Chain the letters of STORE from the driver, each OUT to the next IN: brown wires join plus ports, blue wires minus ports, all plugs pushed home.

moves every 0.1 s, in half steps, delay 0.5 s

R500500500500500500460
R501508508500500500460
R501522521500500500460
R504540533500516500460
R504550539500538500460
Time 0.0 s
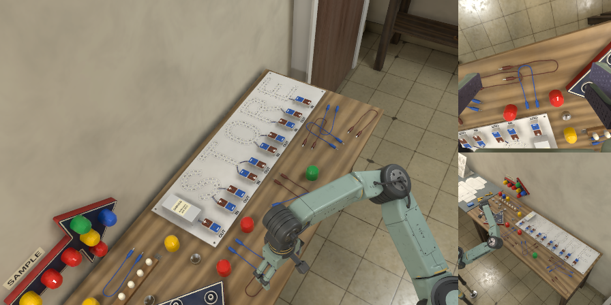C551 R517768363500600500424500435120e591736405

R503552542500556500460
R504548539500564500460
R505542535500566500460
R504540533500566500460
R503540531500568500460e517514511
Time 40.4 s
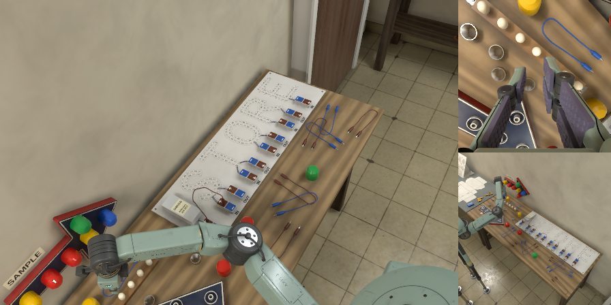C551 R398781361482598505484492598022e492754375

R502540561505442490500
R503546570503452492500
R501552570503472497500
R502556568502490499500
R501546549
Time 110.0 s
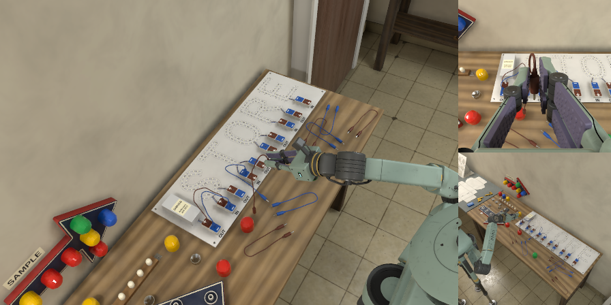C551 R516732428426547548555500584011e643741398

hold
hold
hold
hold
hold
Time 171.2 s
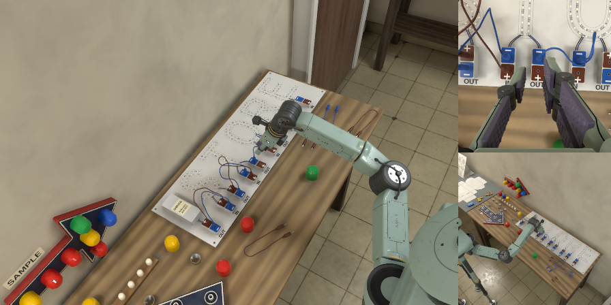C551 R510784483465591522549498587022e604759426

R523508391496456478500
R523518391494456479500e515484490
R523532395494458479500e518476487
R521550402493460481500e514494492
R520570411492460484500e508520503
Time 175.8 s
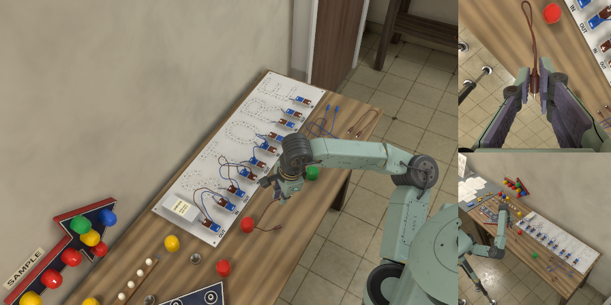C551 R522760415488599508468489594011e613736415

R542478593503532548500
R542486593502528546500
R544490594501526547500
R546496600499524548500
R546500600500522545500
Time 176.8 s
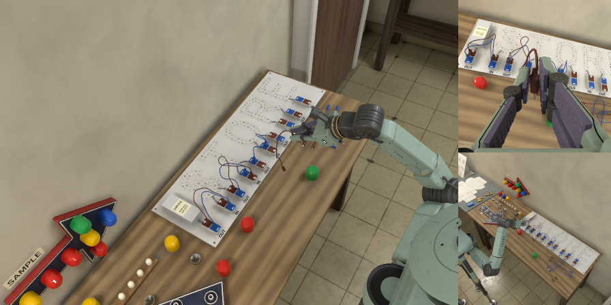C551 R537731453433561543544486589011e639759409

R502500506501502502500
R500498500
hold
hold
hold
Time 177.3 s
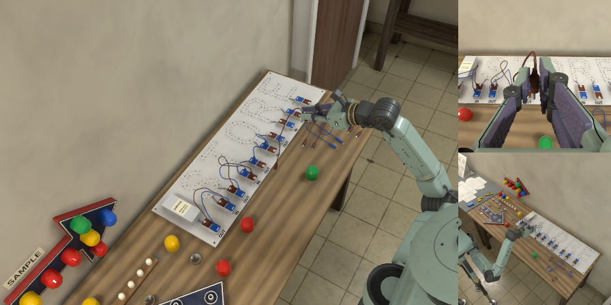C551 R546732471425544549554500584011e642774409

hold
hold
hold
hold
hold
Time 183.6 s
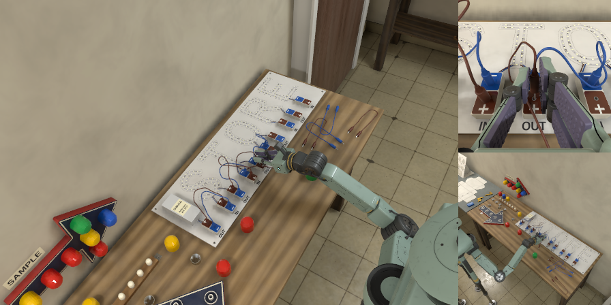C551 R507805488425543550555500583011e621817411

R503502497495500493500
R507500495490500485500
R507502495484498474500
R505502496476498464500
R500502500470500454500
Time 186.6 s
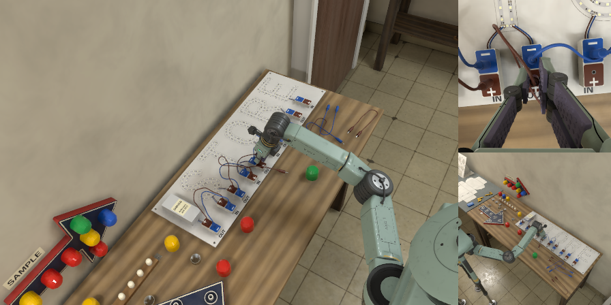C551 R507806488474594521563500577011e595776429

R502504499
R502506499503500501500
R500512500
R500518500
R501524502
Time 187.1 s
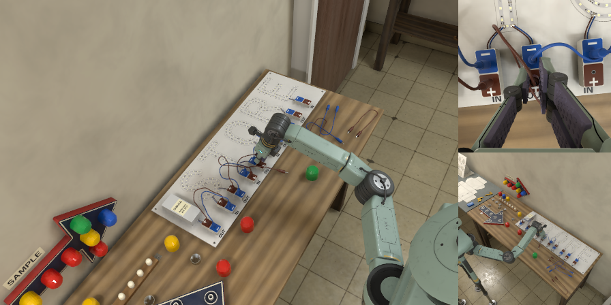C551 R508806488473594523563499577011e596777429

R500530500
R500530500
R502530499
R502532499497500497500
hold
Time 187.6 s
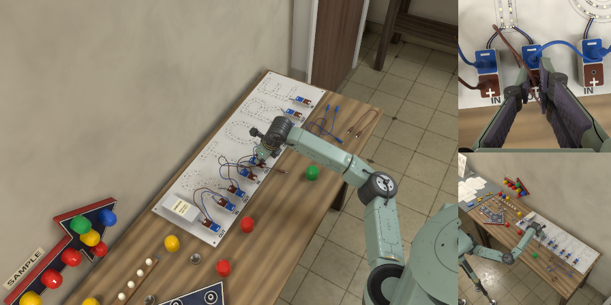C551 R508807488472593525563498577011e598778428

hold
R500514500
R500498500
R502496499
R502494499
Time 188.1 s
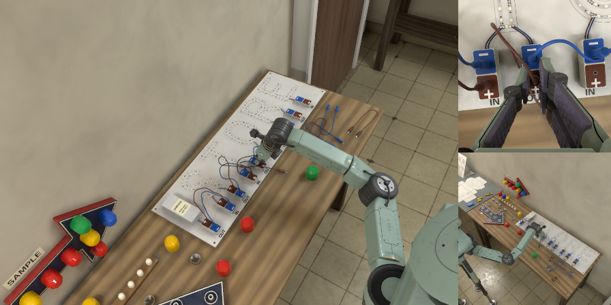C551 R508808488471592526563498577011e599779428

hold
hold
R502494499500500500510
R502494499500500500506
hold
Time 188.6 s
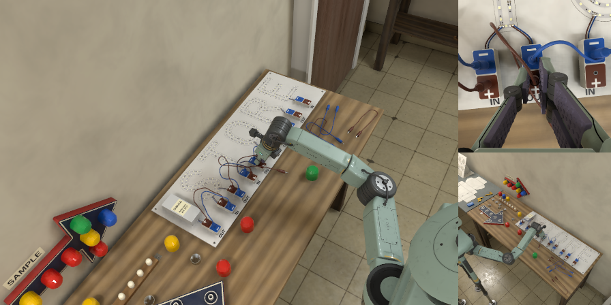C551 R508808488472593524563499577011e598779428

hold
R503494497
R512476491
R523466487499488492500
R532468484493466477510
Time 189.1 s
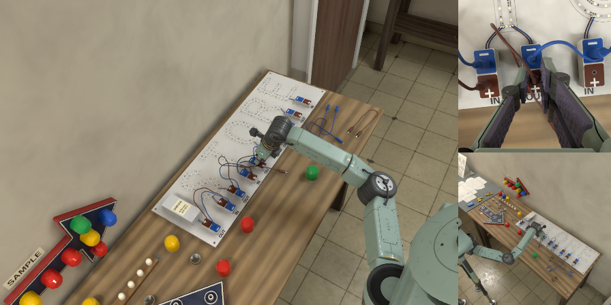C551 R508807488472593524563499577014e598778428

R536480482489450466505
R535494485484442463500
R536506487483442466500e464460501
R539516490483448472500e480456497
R540518492487464482500e502466493
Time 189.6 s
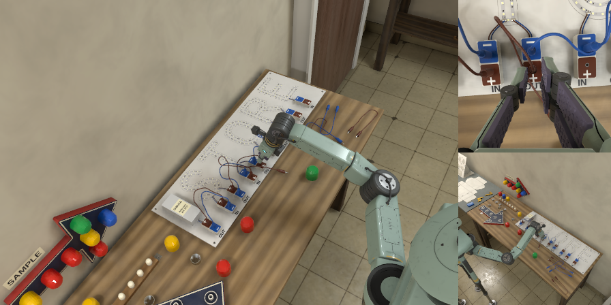C551 R510803486474594523561497579017e600776428

R536520493493484492500
R524518495
R510510498
hold
R500500500
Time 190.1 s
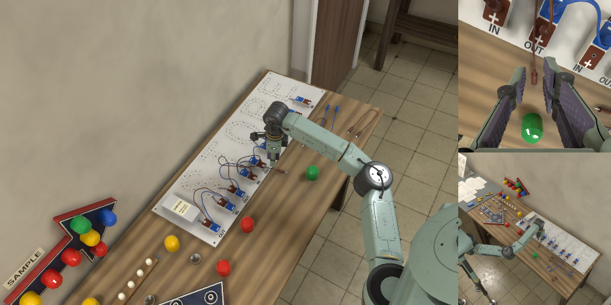C551 R521802482498600502512499599022e592764428

hold
R500508500500502500500
R501526502500508500500
R501540504501512502500
R501546502501512502500
R500538500500510500500
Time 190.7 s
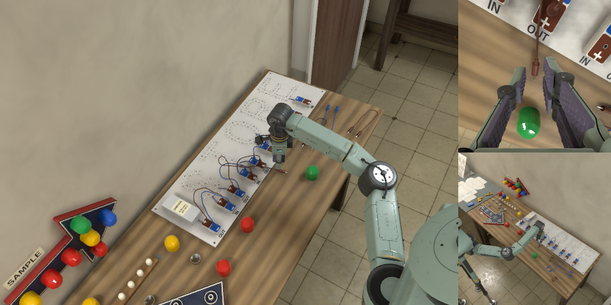C551 R525805481500600500508500600022e596763428

R500528500
R500518500
hold
hold
R500500500500500500488
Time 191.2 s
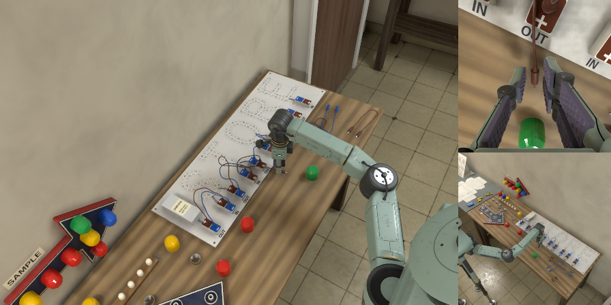C551 R526813482499600500516500599022e597767428

hold
hold
hold
hold
hold
R500478500
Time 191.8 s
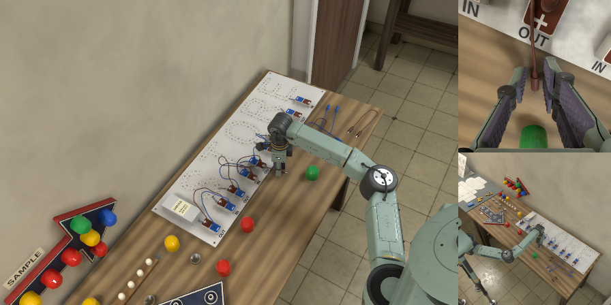C551 R526816482499600500517500599021e598769428

R501454502503500501500
R498422505509506512500
R498404511513514523500
R497392520519520533500
R494400530523524543500
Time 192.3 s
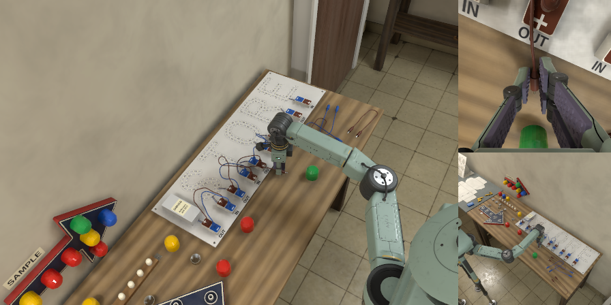C551 R526816482499600500517500599011e598769428

R489420551523526549500
R488446571520526552500
R483494579517522551500
R480540576516520549500
R478570560514518542500
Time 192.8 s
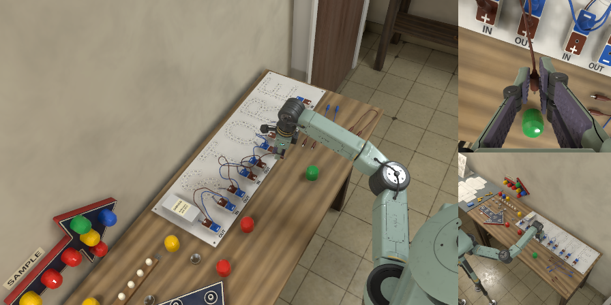C551 R525793485481597512528493596011e604762426

R480578537510512533500e518600491
R484568519505506519500
R488550509
R494524502
hold
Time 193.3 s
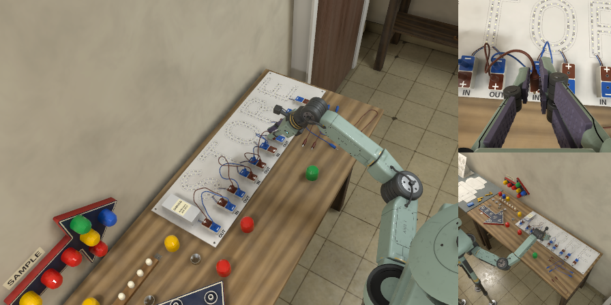C551 R521789503446576535551497586011e615772424

hold
R500502500
R500502500
hold
R502504499
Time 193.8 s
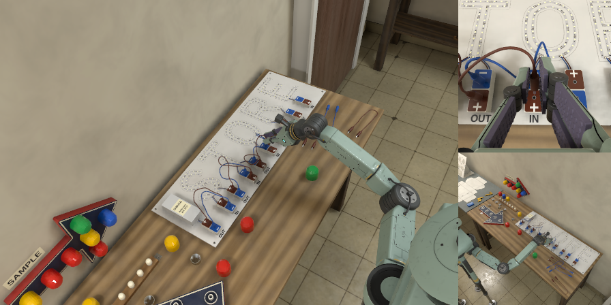C551 R518802507439568540554500584011e617788423

R503506497
R503508497
R502508499
R503510501
R500510500
R500508500
R500504500
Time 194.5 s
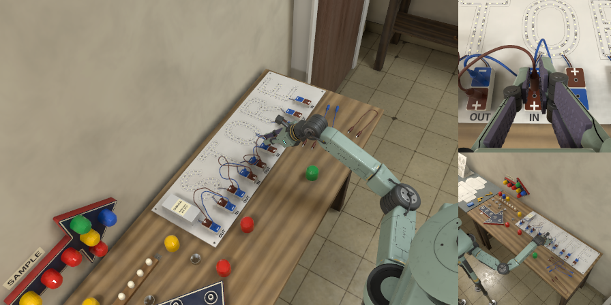C551 R518803507439569539554500584011e617788422

R502504499
hold
R502502499
hold
hold
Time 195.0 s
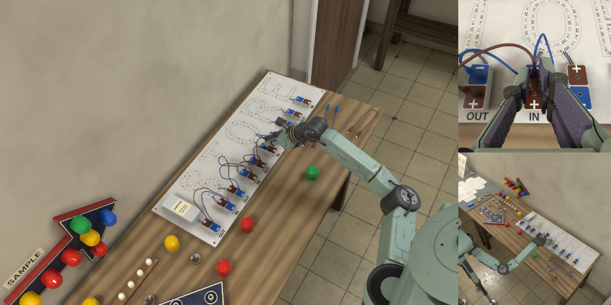C551 R518805507439569540554500584011e617790422

hold
hold
R505502496498500494500
R509500495495500491500
R509502495490500485500
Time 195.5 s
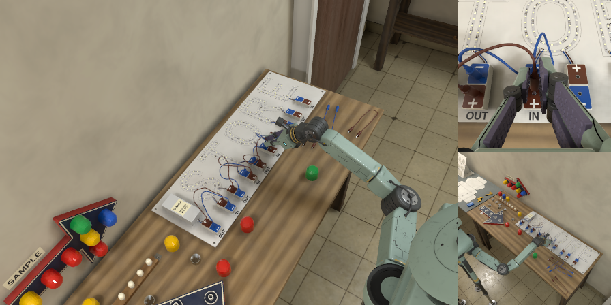C551 R518805507439568540554500584011e618790422

R505504496486500480500
R504504499484500474500
R500504500481502471500
R498504501481508471500
R496504501481514473500
R497502503485514478500
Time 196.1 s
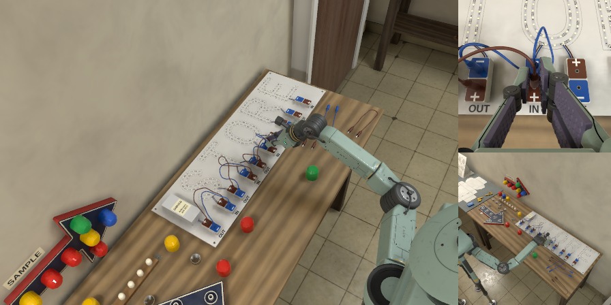C551 R520805506443573537554500584012e617786423

R497502503490512485500
hold
R500502500499502498500
hold
R500502500500500500494
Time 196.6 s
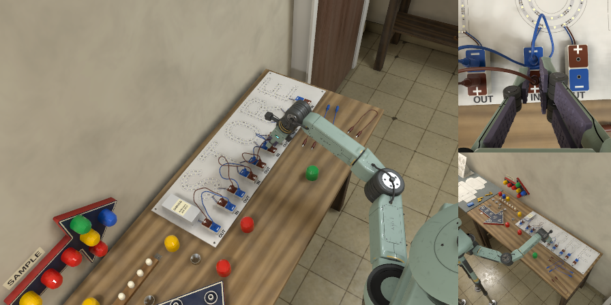C551 R520805506467591524560500580011e603773427

R500502500500500500494
R500502500500500500494
hold
hold
hold
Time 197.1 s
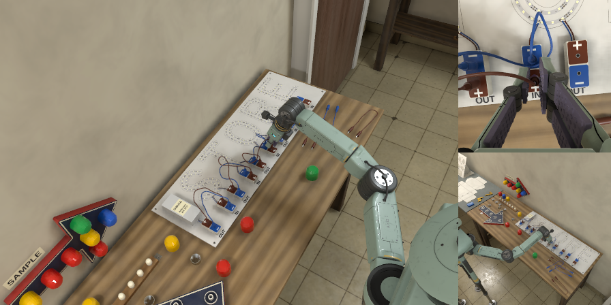C551 R520805506472593523563500578011e597770428

hold
hold
R498504501499500498500
R498506501
R500512500499498498500
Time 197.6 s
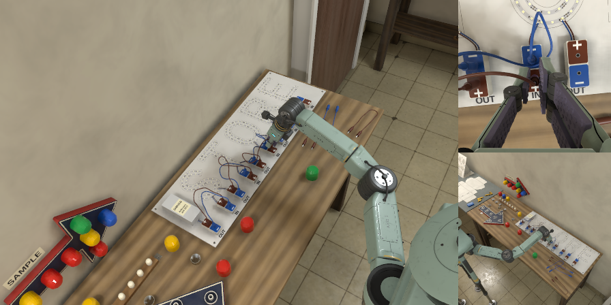C551 R520805506472593523563500577011e597770428

R500520500
R500526500
R500528500
R501532502
R501534502
R500530500
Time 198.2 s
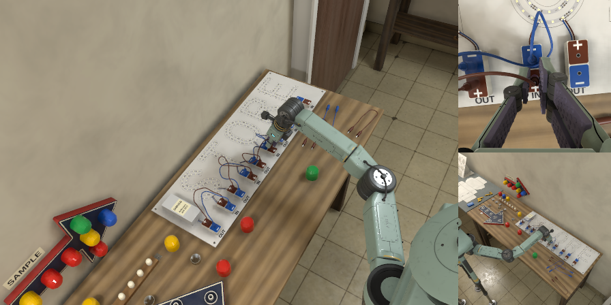C551 R519806506473594522563499578011e596770428

hold
hold
R501512502
R501498502
R500496500
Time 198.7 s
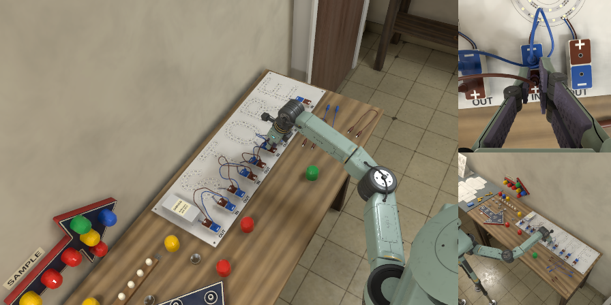C551 R519808506473593523563499578011e597771428

R500494500
hold
hold
R500494500500500500510
R500494500500500500506
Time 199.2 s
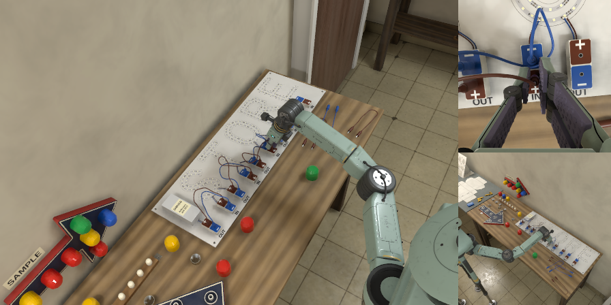C551 R519808506474594522563500578011e596771428

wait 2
R503494497
R512474491
R523448483500500500505
R539424473499500498500
R552410463497500497500
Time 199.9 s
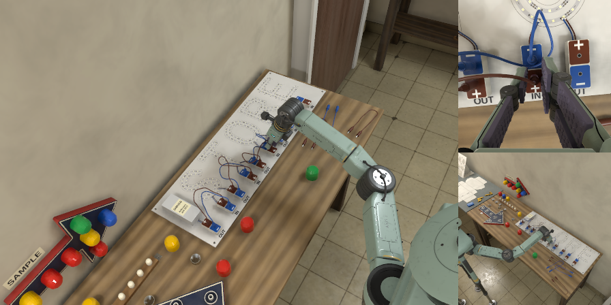C551 R519807506473594522563500578017e596770428

R559408458493500494500
R561414458493500492500
R560422460493500492500
R549440466493500494500
R536460476
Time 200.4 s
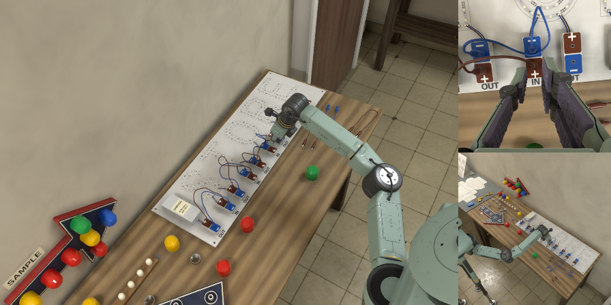C551 R524796502474594522563499578021e601765427

R520478486
hold
hold
hold
hold
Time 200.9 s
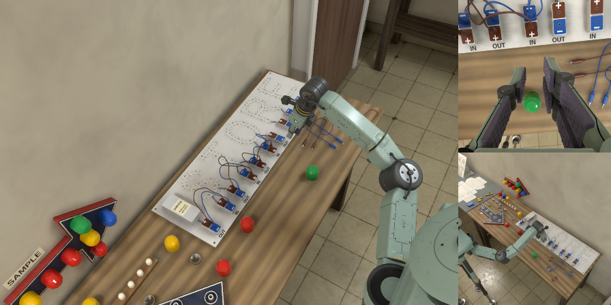C551 R540775492479596518563499578022e610753423

B500499500
B501495500
B503489500
B504482500
B505477501
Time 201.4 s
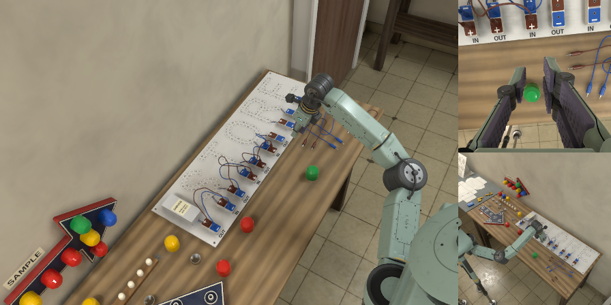C551 R542772490480596517563500578022e612752422

B506471501
B507467500
B507464500
B508462501
B508459501
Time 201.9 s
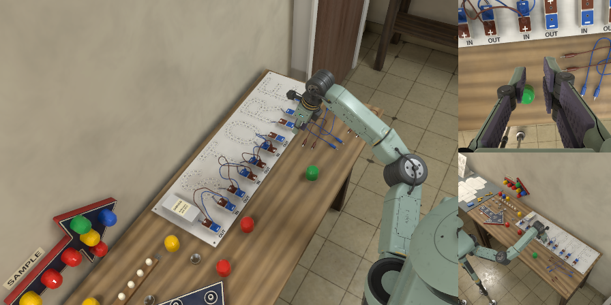C551 R544772495480597517563500578022e613752426

B509458501
B509458500
B509459500
B508461501
B507462501
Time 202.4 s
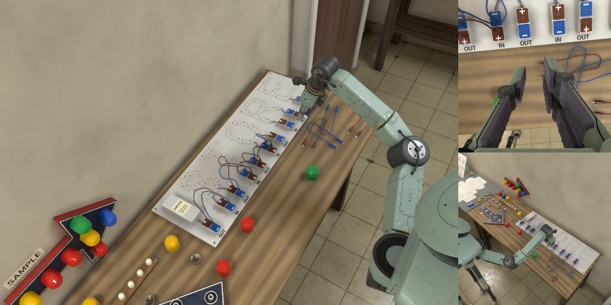C551 R550772513480596517563500578022e619752442

B506467500
B506471500
B506476501
B504481501
B503486500
